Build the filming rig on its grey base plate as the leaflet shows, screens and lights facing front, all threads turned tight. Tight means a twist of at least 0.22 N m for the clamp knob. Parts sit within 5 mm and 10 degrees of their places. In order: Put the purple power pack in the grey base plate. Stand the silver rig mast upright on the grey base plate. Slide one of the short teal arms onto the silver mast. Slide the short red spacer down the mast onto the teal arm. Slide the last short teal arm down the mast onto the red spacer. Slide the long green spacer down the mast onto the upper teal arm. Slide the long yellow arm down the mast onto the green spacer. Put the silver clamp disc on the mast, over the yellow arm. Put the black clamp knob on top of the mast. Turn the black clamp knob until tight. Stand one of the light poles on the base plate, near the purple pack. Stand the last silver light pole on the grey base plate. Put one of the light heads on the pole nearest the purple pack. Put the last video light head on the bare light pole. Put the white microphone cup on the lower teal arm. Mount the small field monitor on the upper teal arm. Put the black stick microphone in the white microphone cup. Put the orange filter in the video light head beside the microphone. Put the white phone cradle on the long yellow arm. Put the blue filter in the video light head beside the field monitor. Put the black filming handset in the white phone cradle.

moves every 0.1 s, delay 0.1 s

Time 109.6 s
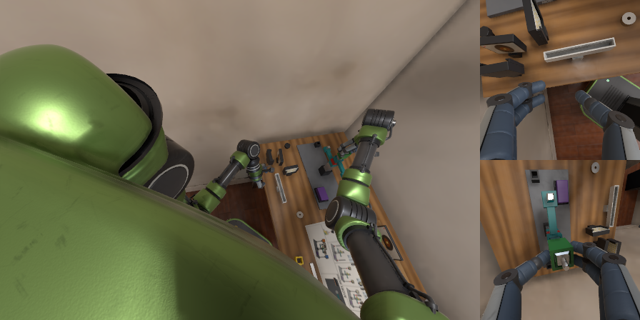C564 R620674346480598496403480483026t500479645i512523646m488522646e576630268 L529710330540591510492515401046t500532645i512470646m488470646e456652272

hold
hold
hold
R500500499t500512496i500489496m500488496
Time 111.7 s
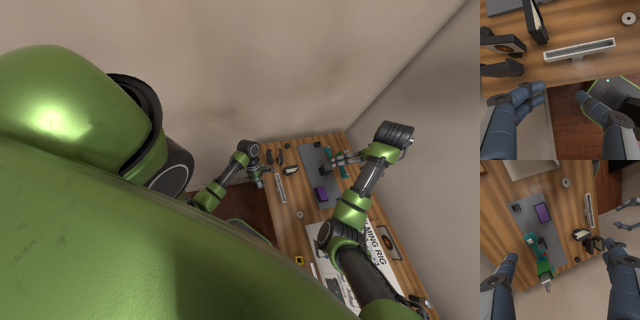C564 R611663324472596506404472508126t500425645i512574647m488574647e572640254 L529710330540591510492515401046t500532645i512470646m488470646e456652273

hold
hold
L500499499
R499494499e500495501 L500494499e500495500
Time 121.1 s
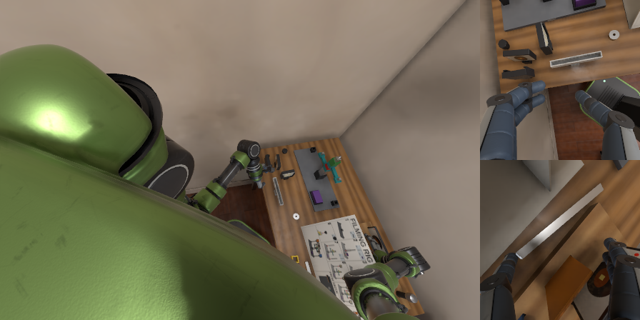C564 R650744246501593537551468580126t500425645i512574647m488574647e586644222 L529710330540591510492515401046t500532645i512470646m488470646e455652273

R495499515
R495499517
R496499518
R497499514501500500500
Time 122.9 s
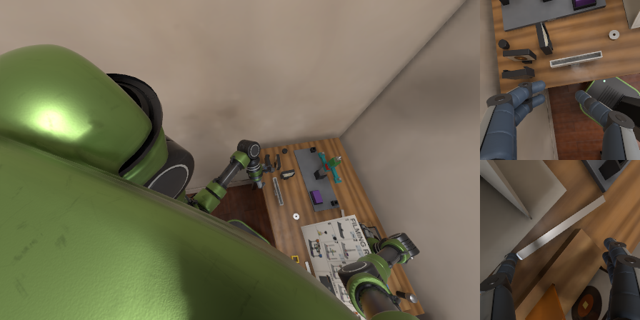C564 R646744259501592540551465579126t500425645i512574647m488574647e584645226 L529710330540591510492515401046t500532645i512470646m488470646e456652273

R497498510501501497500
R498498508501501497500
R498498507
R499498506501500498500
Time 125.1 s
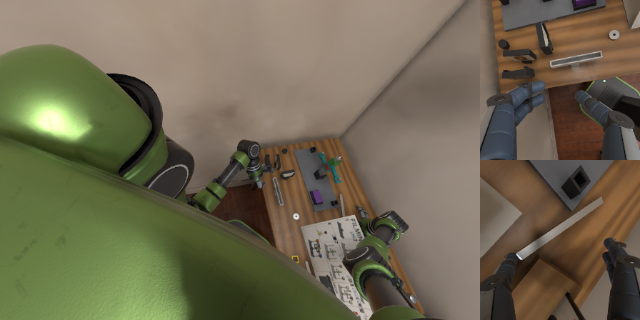C564 R648743281508591541550461577126t500425645i512574647m488574647e588641236 L529710330540591510492515401046t500532645i512470646m488470646e455652273

R499499501
R499499497
hold
R499499497
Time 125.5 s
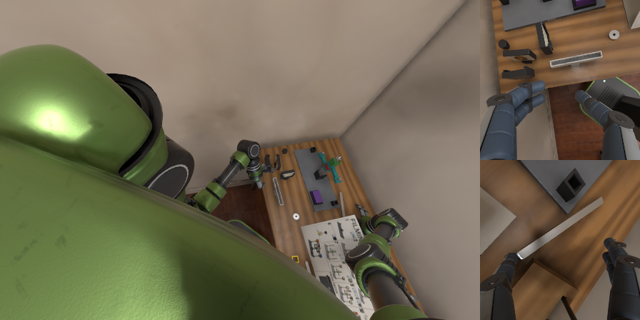C564 R649743283508591541550461577126t500425645i512574647m488574647e589640237 L529710330540591510492515401046t500532645i512470646m488470646e455652273

hold
hold
hold
R499492499t500505500i500496500m500496500
R499484500t500513500i500488500m500488500
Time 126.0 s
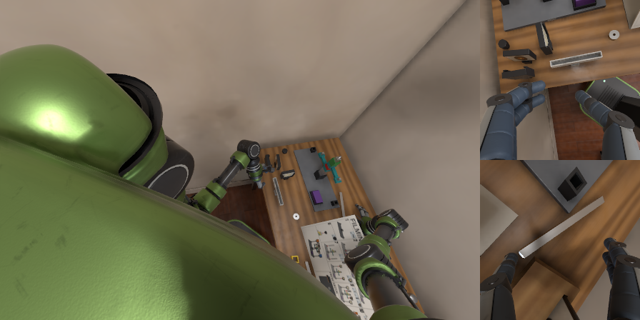C564 R649743282508591541550461577126t500425645i512574647m488574647e589640236 L529710330540591510492515401046t500532645i512470646m488470646e455652273

R498475502
R497468506500500499500t500511499i500490499m500490499
R494464515t500511500i500490500m500490500
R492462525499501499500t500512500i500489500m500489500
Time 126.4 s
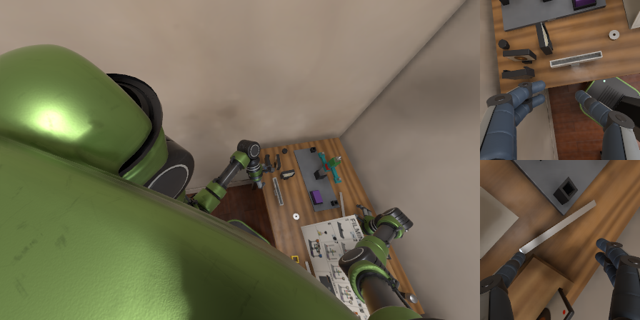C564 R648736283508591541550461577107t500438645i512562647m488562647e584643234 L529710330540591510492515401046t500532645i512470646m488470646e455652273

R489462536499502499500t500513500i500488500m500488500
R485463544499503499500t500512500i500489500m500489500
R480465546498504499500t500505500i500489500m500489500
R475469543498506498500t500505500i500495500m500495500
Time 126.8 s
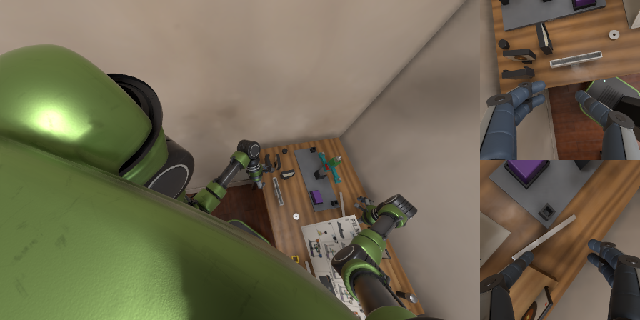C564 R646725292510591540551461577083t500450645i512550647m488550647e581644237 L529710330540591510492515401046t500532645i512470646m488470646e456652273

R469476531496509497500t500504500i500496500m500495500
R463484518495513496500m500498500
R456493502493516495500t500512499i500491499m500491499
R452500490493519494500t500504500i500497500m500497500
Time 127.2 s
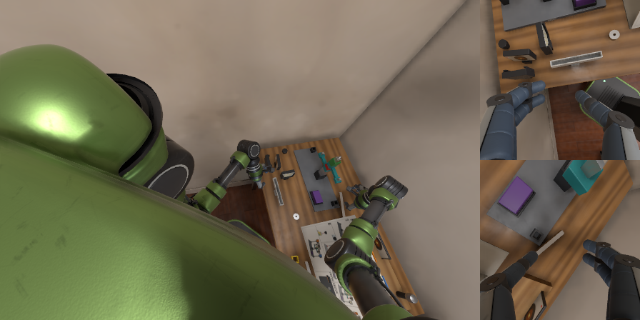C564 R636715306517592534557463573068t500457645i512543647m488542647e575645239 L529710330540591510492515401046t500532645i512470646m488470646e455652272

R449505482492520495500t500499500i500499500m500499500
R447507479492521496500
R446508478492521497500m500502500
R445508477492522498500
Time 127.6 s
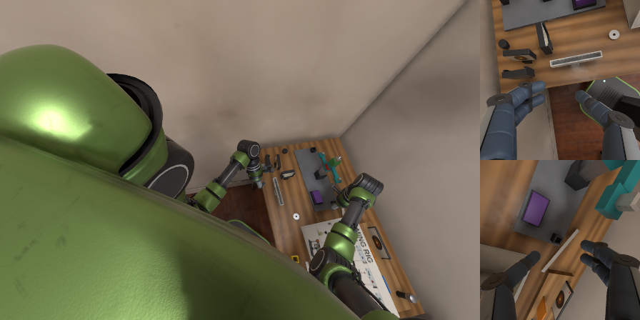C564 R620716302529594520571465561062t500460645i512539647m488539647e564649233 L529710330540591510492515401046t500532645i512470646m488470646e456652273

R444509476492522499500
R442509475492522501500
R441509474492521503500
R440509473492521505500
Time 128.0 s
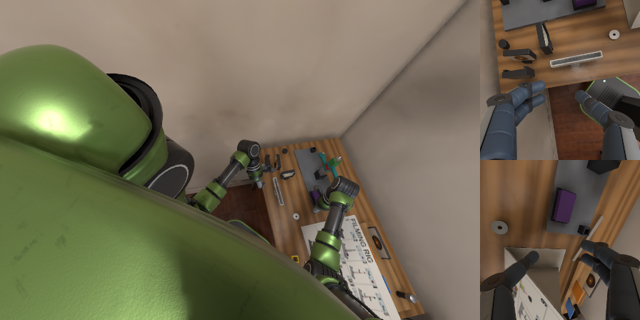C564 R603718295534594504583468546064t500459645i512540647m488540647e555651225 L529710330540591510492515401046t500532645i512470646m488470646e456652273

R440509473492521507500
R441509473491520509500
R444510471491519511500
R450511468491517512500
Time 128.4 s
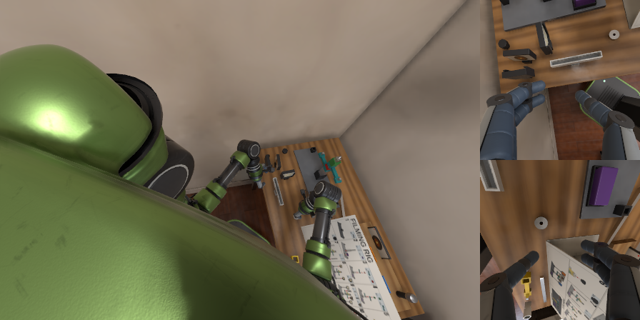C564 R579722284526595485594478525064t500459645i512540647m488540647e551652217 L529710330540591510492515401046t500532645i512470646m488470646e456652273

R461513462492515511500
R474514455493513510500
R489515448495509508500
R500516442496506505500
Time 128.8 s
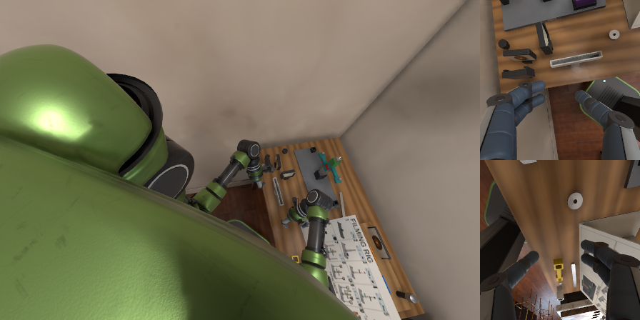C564 R564726272510595472599492508064t500459645i512540647m488540647e548652210 L529710330540591510492515401046t500532645i512470646m488470646e456652273

R507517441498503503500
R509516443
R508513453
R506510464
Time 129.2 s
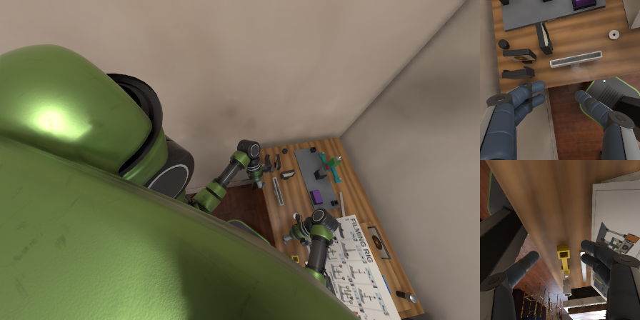C564 R565732252503595469600498502064t500459645i512540647m488540647e541650199 L529710330540591510492515401046t500532645i512470646m488470646e456652273

R504506477
R502503486
R501501494
hold
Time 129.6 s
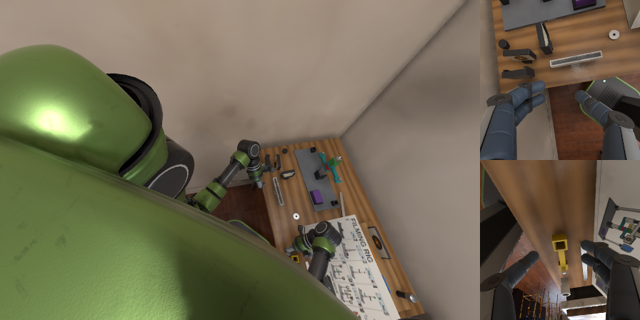C564 R567735243503595469600498502064t500459645i512540647m488540647e537649196 L529710330540591510492515401046t500532645i512470646m488470646e456652273

R500500499
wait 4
R500500499
hold
hold
R500500499
hold
hold
R500512494499500501500t500505500i500495500m500495500
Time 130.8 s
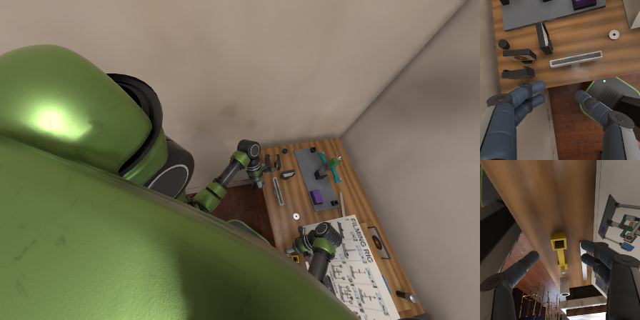C564 R567735242503595468600497503064t500459645i512540647m488540647e536649195 L529710330540591510492515401046t500532645i512470646m488470646e456652273

R500524489498500502500
R500530486498499502500t500505500i500495500m500495500
R500529487498499502500t500505500i500495500m500495500
R500523490t500505500i500495500m500495500
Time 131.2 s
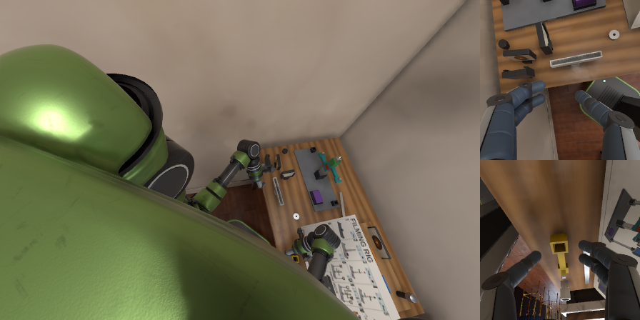C564 R568741239502594467600499503056t500463645i512536647m488536647e537650198 L529710330540591510492515401046t500532645i512470646m488470646e456652273

R500518493t500505500i500495500m500495500
R500511495t500505500i500495500m500495500
R500506497t500505500i500495500m500495500
Rt500505500i500495500m500495500
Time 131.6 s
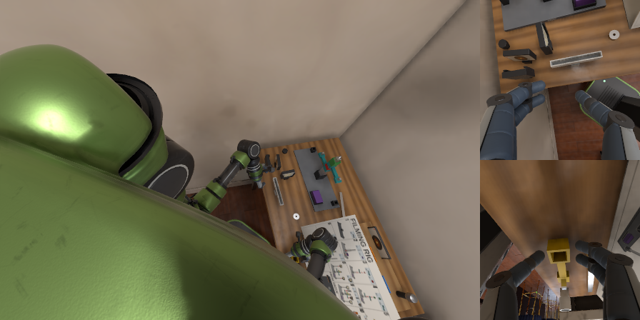C564 R568748236501594466600500503047t500468645i512531647m488531647e538650200 L529710330540591510492515401046t500532645i512470646m488470646e456652273

R499501499t500505500i500495500m500495500
Rt500505500i500495500m500495500
Rt500505500i500495500m500495500
Rt500505500i500495500m500495500
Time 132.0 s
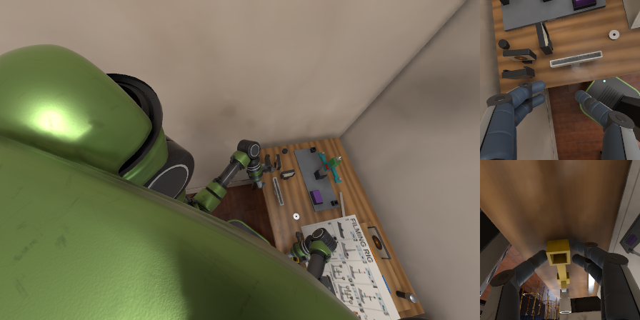C564 R568749236501594466600500503035t500473645i512526647m488526647e538650200 L529710330540591510492515401046t500532645i512470646m488470646e456652273

Rt500505500i500494500m500495500
Rt500505499i500496499m500496499
Rt500515494i500489496m500489496
Rt500524489i500482493m500482493
Rt500526488i500479492m500480492
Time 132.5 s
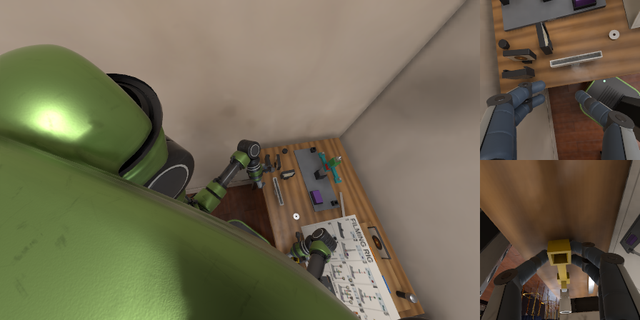C564 R568749236501594466600500503028t500477646i512522647m488522647e538650200 L529710330540591510492515401046t500532645i512470646m488470646e456652273

Ri500478492m500478492
R500498500
R500492500
R500484500
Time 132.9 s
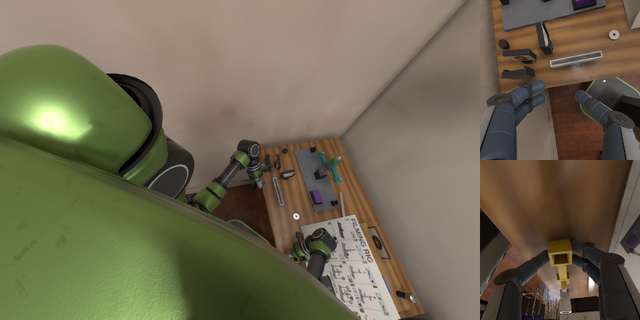C564 R568749236501594466600500503026t500479644i512522647m488522647e538650200 L529710330540591510492515401046t500532645i512470646m488470646e456652273

R501476503500502499500
R503469509500504498500
R508466519500507496500
R512464529500510494500
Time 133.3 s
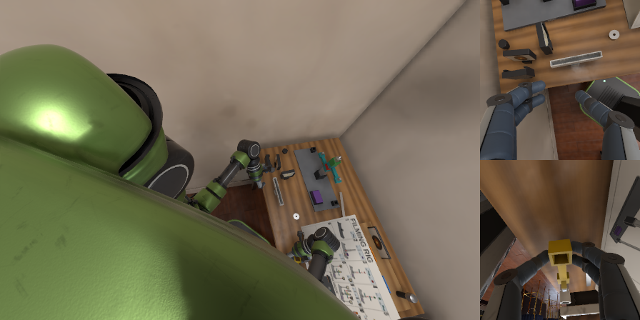C564 R568742237501594466600499501026t500479644i512522647m488522647e536650198 L529710330540591510492515401046t500532645i512470646m488470646e456652273

R517465541500514493500
R521465549500517492500
R523466554500519492500
R523466555500520492500
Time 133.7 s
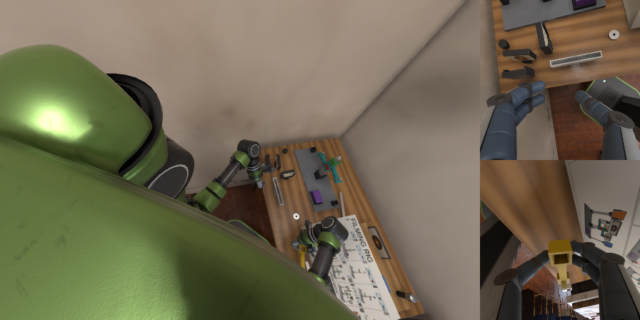C564 R574730250504594465599491487026t500479644i512522647m488522647e540651201 L529710330540591510492515401046t500532645i512470646m488470646e456652273

R523464554501521493500
R523463553502522494500
R523460551502522495500
R523458550502522496500
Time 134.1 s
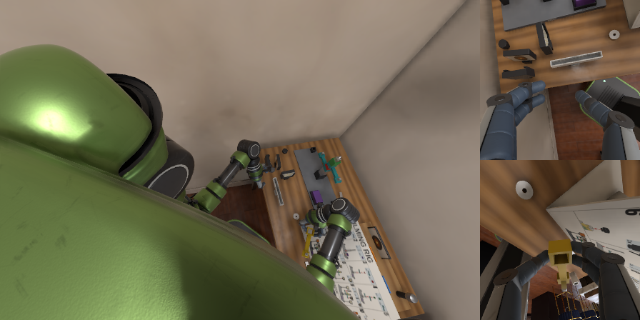C564 R581720266504594465593484466026t500479644i512522647m488522647e548652211 L529710330540591510492515401046t500532645i512470646m488470646e456652273

R522457549502522497500
R522456548503523498500
R522456548503523499500
R523455548503523500500
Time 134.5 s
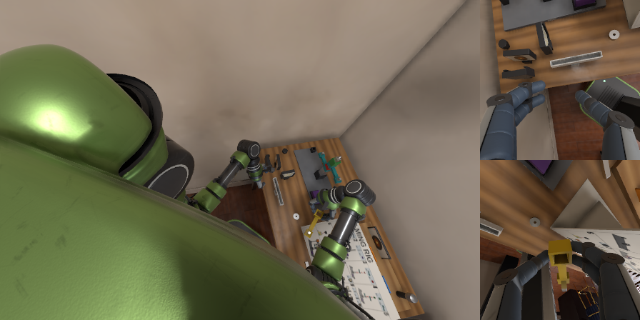C564 R589705284499594467579481442026t500479644i512522647m488522647e556651223 L529710330540591510492515401046t500532645i512470646m488470646e456652273

R523456548504522501500
R524458549504522502500
R525462550505522503500
R527466552505522504500
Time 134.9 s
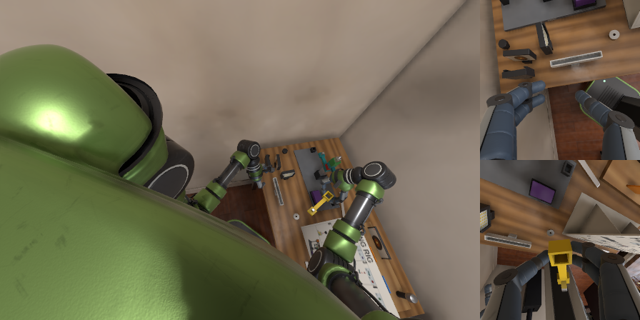C564 R597690301490595472561483422026t500479644i512522647m488522647e565648235 L529710330540591510492515401046t500532645i512470646m488470646e456652273

R528471554505522505500
R529475556505522506500
R530479556505521507500
R530481555506518507500
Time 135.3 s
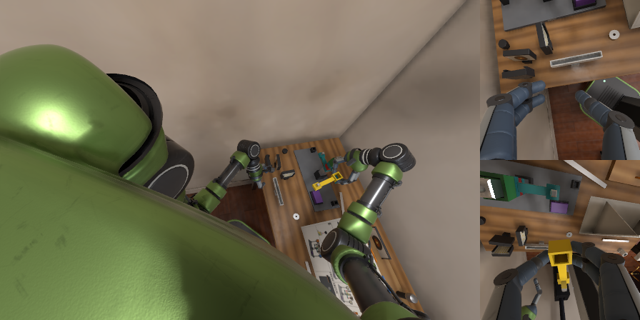C564 R607678322477596482536491407026t500479644i512522647m488522647e576641248 L529710330540591510492515401046t500532645i512470646m488470646e456652272

R527487550505514506500
R522494542504511504500
R515501529
R509505518502503501500
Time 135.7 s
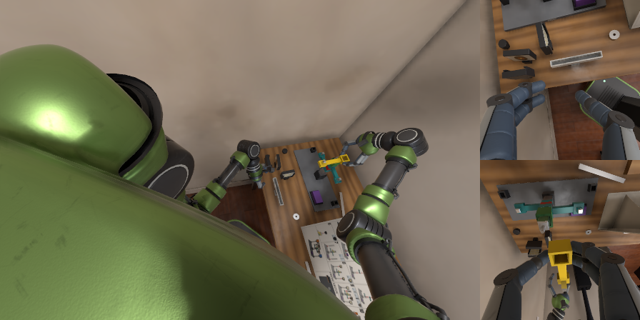C564 R616674339468594491519498402026t500479644i512522647m488522647e585632260 L529710330540591510492515401046t500532645i512470646m488470646e455652272

R504505509t500523490i500477491m500478491
R502503504
hold
hold
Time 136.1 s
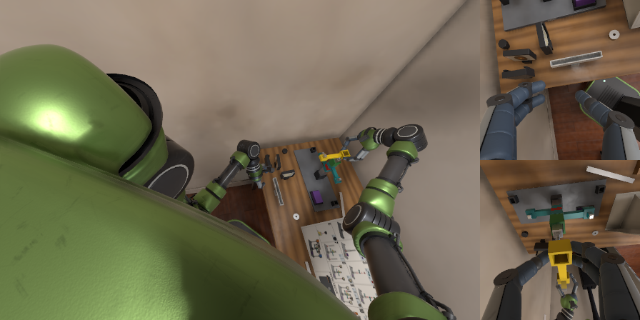C564 R620675346466594494515500401026t500479644i512522647m488522646e588628263 L529710330540591510492515401046t500532645i512470646m488470646e455652272

R499500499
hold
hold
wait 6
R499504500499500500500
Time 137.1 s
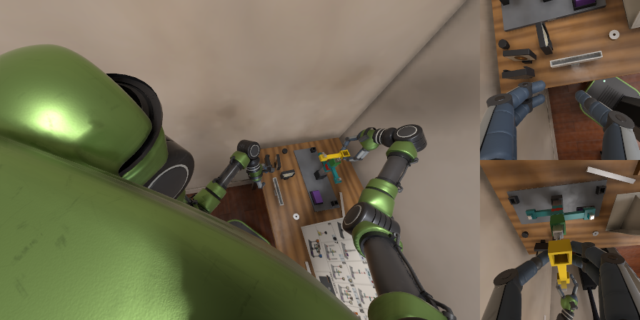C564 R620675346466594495515500401026t500479644i512522647m488522646e588628263 L529710330540591510492515401046t500532645i512470646m488470646e455652272

R498509500498499501500
R498513500
R499514500
R500513500
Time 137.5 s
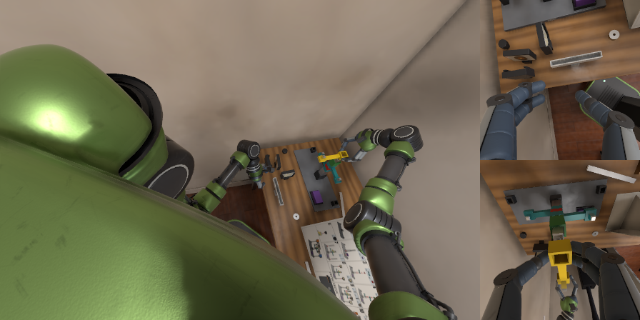C564 R619679346465593493516498401026t500479644i512522647m488522646e588627264 L529710330540591510492515401046t500532645i512470646m488470646e455652272

R500512499
R499511499
R499511499
R499513499
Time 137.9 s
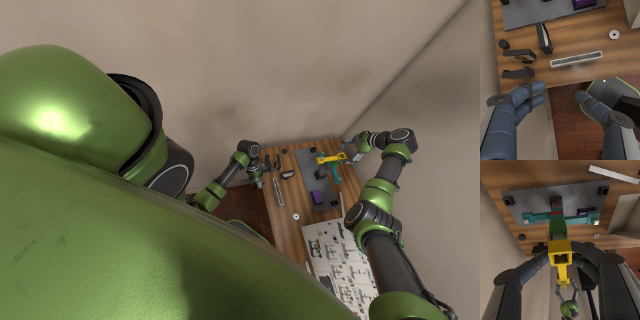C564 R619683346465593493516498401026t500479644i512522647m488522646e589627264 L529710330540591510492515401046t500532645i512470646m488470646e455652272

R499514499
R499513499
R499510499
hold
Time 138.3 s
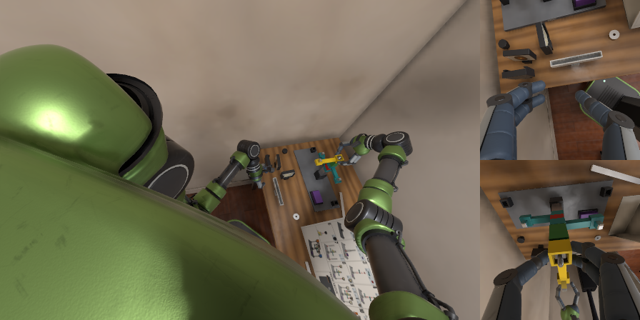C564 R619688346465593493516498401026t500479644i512522647m488522646e589626264 L529710330540591510492515401046t500532645i512470646m488470646e455652272

hold
hold
Rt500518494i500483494m500483494
Rt500506498i500494498m500494498
Rt500499500i500501500m500501500
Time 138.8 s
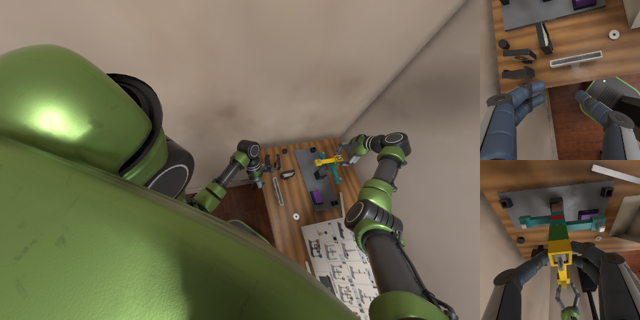C564 R619689346465594493516498401026t500479645i512522647m488522646e589626265 L529710330540591510492515401046t500532645i512470646m488470646e455652272

R500498499t500498500i500502500m500502500
R502492499t500497500i500503500m500503500
R505485500t500497500i500504500m500504500
R507475500t500491500i500509500m500508500
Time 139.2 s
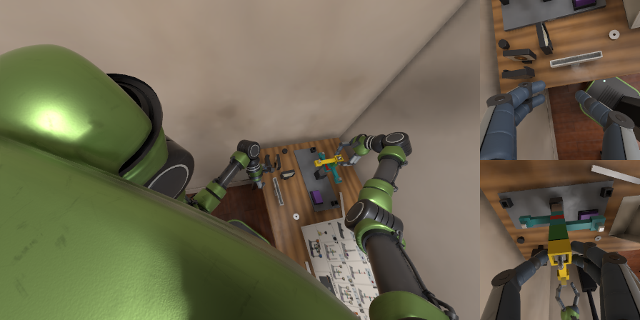C564 R620689346465593493516498401031t500476645i512524647m488524647e589626265 L529710330540591510492515401046t500532645i512470646m488470646e455652272

R509468501i500507500
R508462500
R507459501
R505460500499500500500
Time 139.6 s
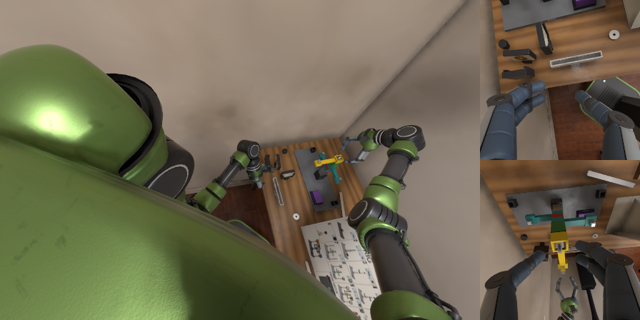C564 R623677347465594493516498401047t500467645i512532647m488532647e591625265 L529710330540591510492515401046t500532645i512470646m488470646e455652272

R503465499
R501477499
R500488499
hold
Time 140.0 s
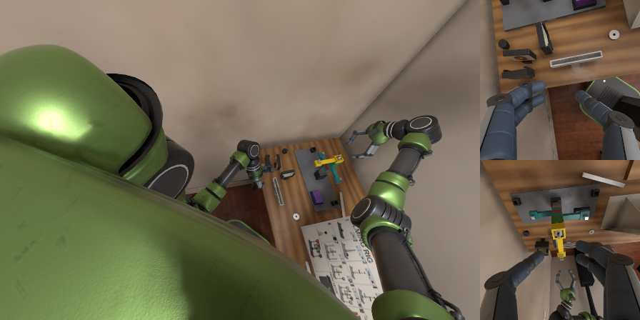C564 R624667347465593492516498401048t500467645i512532647m488532647e592623266 L529710330540591510492515401046t500532645i512470646m488470646e455652272

hold
hold
B500501499
B501505492
B502513480
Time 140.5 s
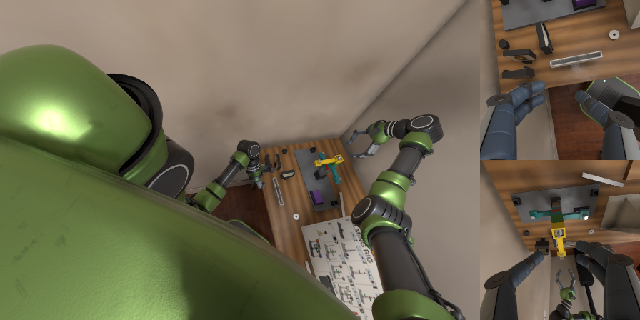C564 R624666347465593492516497401048t500467645i512532647m488532647e592623267 L529710330540591510492515401046t500532645i512470646m488470646e455652272

B504523465
B506532452
B507539441
L497500502 B508544434
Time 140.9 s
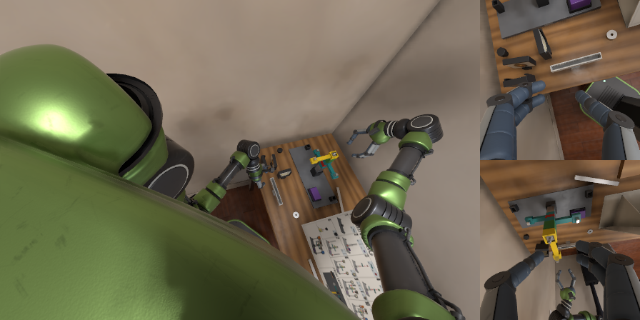C564 R624666348465593492516498401048t500467645i512532647m488532647e591623268 L528710330540591510492515401046t500532645i512470646m488470646e454652274

B509547429
B510547428
B510545430
B509541436
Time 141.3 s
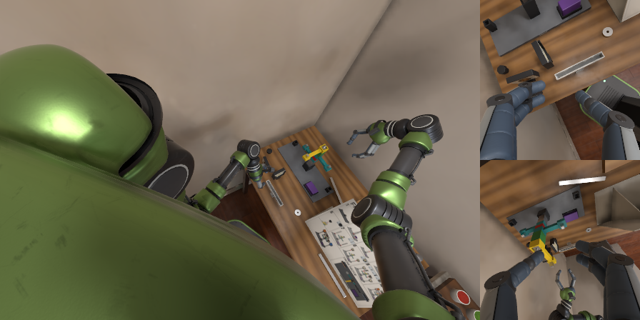C564 R625666347465593492516497401048t500467645i512532647m488532647e593622267 L529710330541591510492515401046t500532645i512470646m488470646e456652272

B507536444
B505529455
B504520468
B502511483
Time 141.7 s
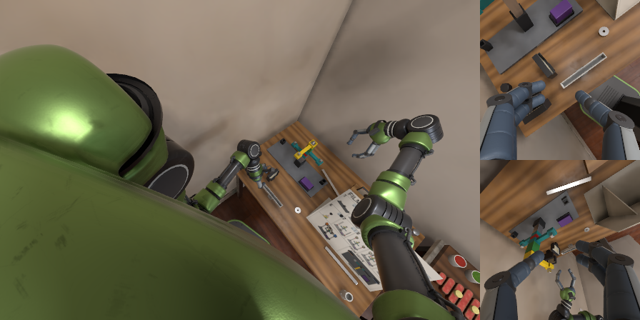C564 R625666347465593492516497401048t500467645i512532647m488532647e592623265 L529710329540591510492514401046t500532645i512470646m488470646e456652273

hold
hold
hold
hold
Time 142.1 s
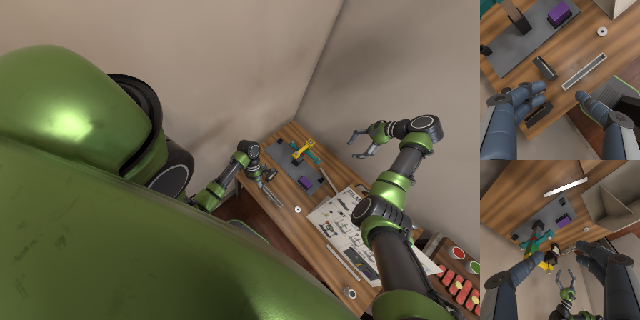C564 R624666347465593492516497401048t500467645i512532647m488532647e593623266 L529710329540591510492515401046t500532645i512470646m488470646e456652272

hold
hold
hold
hold
